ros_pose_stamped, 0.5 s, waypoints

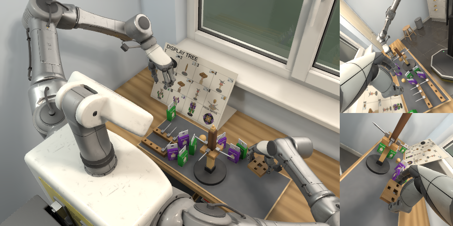R 620 -148 117, 1 -1 -100, 20 98 -1, 61, tips 12 13 134, 25 90 135, 7 90 135, -11 45 63. L 569 297 353, 0 0 -100, 0 100 0, 40, tips 14 -23 134, 25 -79 135, 7 -78 135, -11 -44 72. Base. Camera -141 -380 1192, 51 47 -72, 63 -77 -5
right_pose: {position: {x: 0.6200, y: -0.1478, z: 0.1170}, orientation: {x: 0.101, y: 0.995, z: -0.004, w: 0.007}}
right_gripper: {position: 0.0606}
right_thumb: {thumb_x: 0.0124, thumb_y: 0.0130, thumb_z: 0.1341}
right_index: {index_x: 0.0254, index_y: 0.0898, index_z: 0.1354}
right_middle: {middle_x: 0.0070, middle_y: 0.0899, middle_z: 0.1352}
right_ring: {ring_x: -0.0108, ring_y: 0.0447, ring_z: 0.0626}
left_pose: {position: {x: 0.5690, y: 0.2973, z: 0.3530}, orientation: {x: 0.002, y: 1.000, z: 0.001, w: 0.001}}
left_gripper: {position: 0.0398}
left_thumb: {thumb_x: 0.0140, thumb_y: -0.0226, thumb_z: 0.1341}
left_index: {index_x: 0.0251, index_y: -0.0788, index_z: 0.1350}
left_middle: {middle_x: 0.0073, middle_y: -0.0784, middle_z: 0.1352}
left_ring: {ring_x: -0.0108, ring_y: -0.0435, ring_z: 0.0715}
base: {forward: 0.0000, left: 0.0000, turn_left: 0.000}

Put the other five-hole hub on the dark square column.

right_pose: {position: {x: 0.6021, y: -0.1076, z: 0.2343}, orientation: {x: 0.077, y: 0.997, z: -0.003, w: 0.002}}
right_gripper: {position: 0.0457}
right_thumb: {thumb_x: 0.0134, thumb_y: 0.0356, thumb_z: 0.1310}
right_index: {index_x: 0.0244, index_y: 0.0781, index_z: 0.1345}
right_middle: {middle_x: 0.0067, middle_y: 0.0783, middle_z: 0.1333}
right_ring: {ring_x: -0.0108, ring_y: 0.0457, ring_z: 0.0606}
left_pose: {position: {x: 0.5692, y: 0.2974, z: 0.3529}, orientation: {x: 0.002, y: 1.000, z: 0.001, w: 0.001}}
left_gripper: {position: 0.0399}
left_thumb: {thumb_x: 0.0143, thumb_y: -0.0227, thumb_z: 0.1340}
left_index: {index_x: 0.0251, index_y: -0.0784, index_z: 0.1350}
left_middle: {middle_x: 0.0073, middle_y: -0.0776, middle_z: 0.1352}
left_ring: {ring_x: -0.0109, ring_y: -0.0435, ring_z: 0.0708}
base: {forward: 0.0001, left: 0.0000, turn_left: 0.000}
